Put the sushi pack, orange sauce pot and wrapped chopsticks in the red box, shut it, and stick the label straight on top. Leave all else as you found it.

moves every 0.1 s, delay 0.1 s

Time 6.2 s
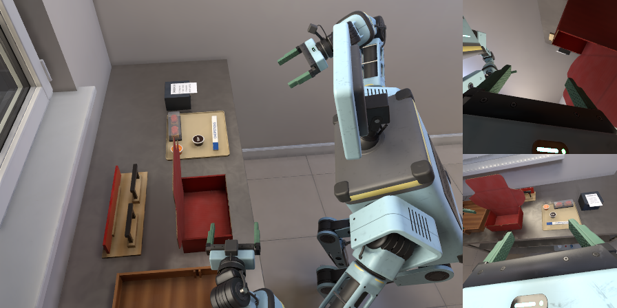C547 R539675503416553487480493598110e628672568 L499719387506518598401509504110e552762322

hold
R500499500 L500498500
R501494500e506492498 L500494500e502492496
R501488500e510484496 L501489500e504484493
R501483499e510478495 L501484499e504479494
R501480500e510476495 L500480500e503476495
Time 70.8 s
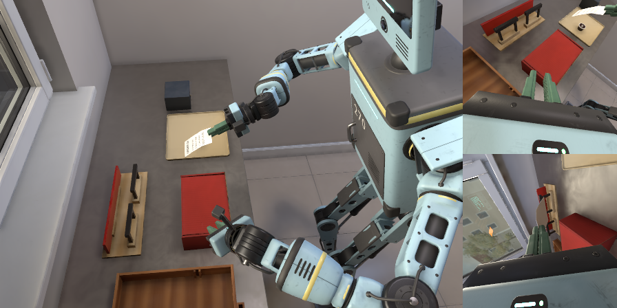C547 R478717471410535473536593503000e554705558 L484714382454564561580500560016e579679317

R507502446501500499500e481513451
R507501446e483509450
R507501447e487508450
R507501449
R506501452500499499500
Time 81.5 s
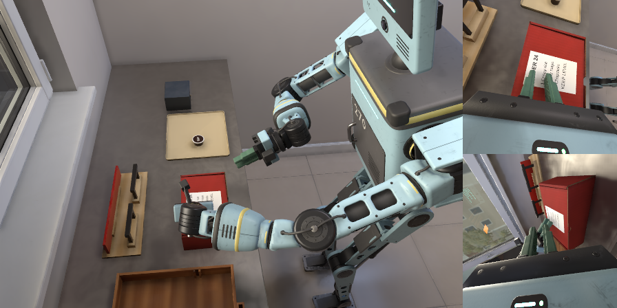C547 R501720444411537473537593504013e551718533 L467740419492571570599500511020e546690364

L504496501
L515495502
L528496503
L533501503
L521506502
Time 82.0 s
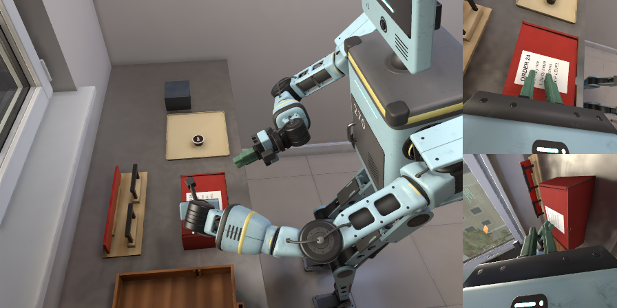C547 R500720444411537473537593504013e551718534 L474738420493571570599499511020e550692355

L507510502
L500508501
L500504500
L500494500e498494497
L500486500
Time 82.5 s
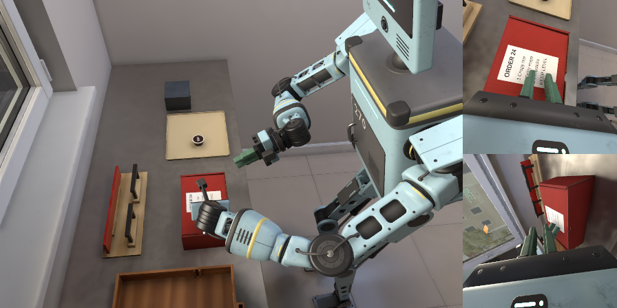C547 R501720444411537473537593504013e551718534 L479740420492571570599500511020e553695351

L499486500
hold
hold
hold
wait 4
R500500500500500500540 L500496495500498500540
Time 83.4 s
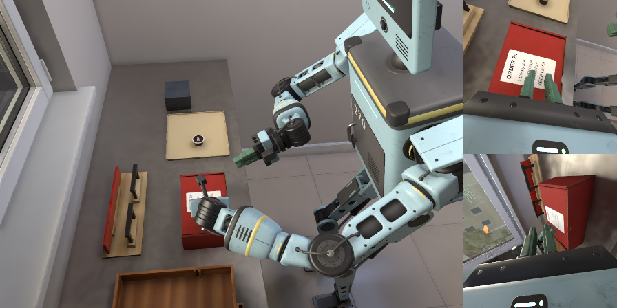C547 R500720444411537473537593504013e551718533 L479736420493571570599499511020e553692350

R501500500500500500540 L500490488501495500540
R501500500500500500540 L500482477502490501540
R500500500500500500538 L500477469502487501534
R500500500 L500472465502485501500
L500470464503484501500e522486467
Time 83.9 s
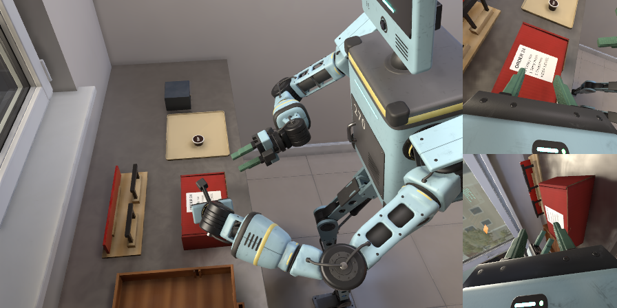C547 R501720444411537473537593504060e551718534 L479729411483570570597500524065e558690340

L500471464503485501500
L500474466502486501500
L500481475502489501500
L499487484501493501500
L500495492
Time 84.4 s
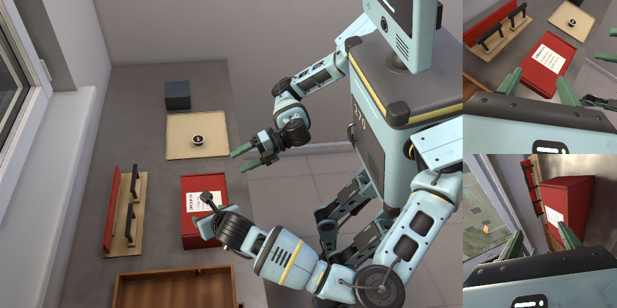C547 R501720444411537473537593504070e551718534 L479714393463566566587500549070e569684325

hold
hold
hold
hold
hold
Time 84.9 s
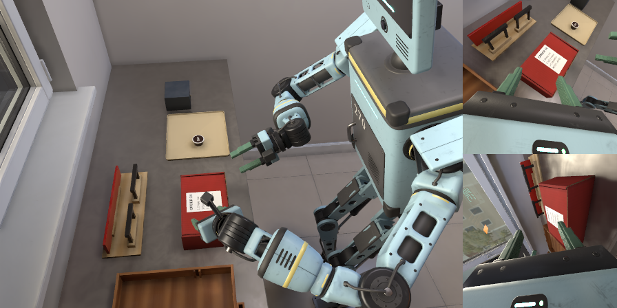C547 R501720444411537473537593504070e551718534 L479713391461566565586500551070e571683324

hold
hold
hold
hold
hold
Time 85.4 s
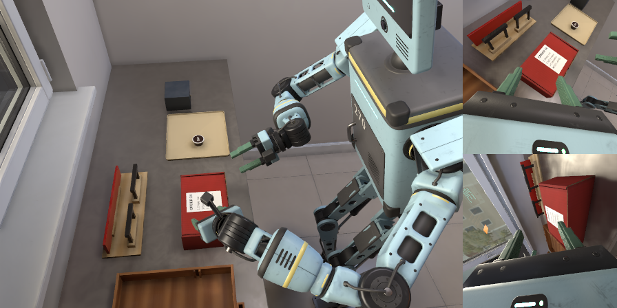C547 R501720444411537473537593504070e551718534 L479713391461566565586500551070e570683324

done
